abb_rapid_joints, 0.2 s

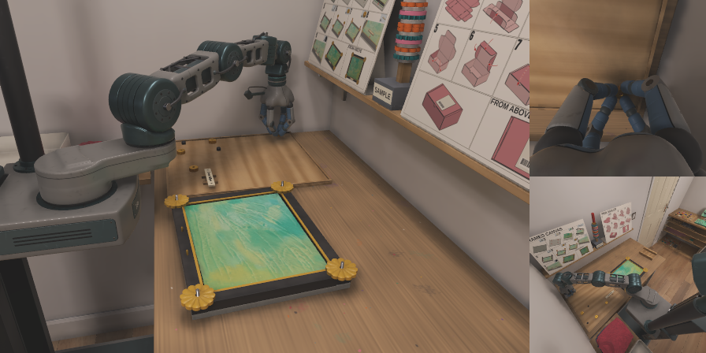R joints -21 -24 72 28 1 77 -5, 615 451 40, 3 3 -100, 67 74 4, 12, tips 0 -13 156, 20 0 157, 0 18 156, -15 0 157. Torso joints 561. Base. Camera 256 -844 520, 21 87 -44, 97 -23 1
MoveAbsJ [-20.8,-24.0,72.5,27.8,1.4,77.4,-4.5], vmax, fine, tool0;
g_MoveTo 11.9;
Set_thumb [0.0,-12.7,156.2];
Set_index [20.0,0.0,157.1];
Set_middle [0.0,18.2,156.0];
Set_ring [-14.9,0.0,157.2];
Set_torso [560.9];
Set_base [0.0,0.0,0.0];

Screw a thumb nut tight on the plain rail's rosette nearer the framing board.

MoveAbsJ [-19.7,-25.2,72.1,29.5,0.8,78.3,-3.9], vmax, fine, tool0;
g_MoveTo 0.0;
Set_thumb [0.0,-5.4,152.4];
Set_index [4.5,0.0,149.3];
Set_middle [0.0,8.5,151.8];
Set_ring [0.3,0.0,149.4];
Set_base [-0.1,0.0,0.0];
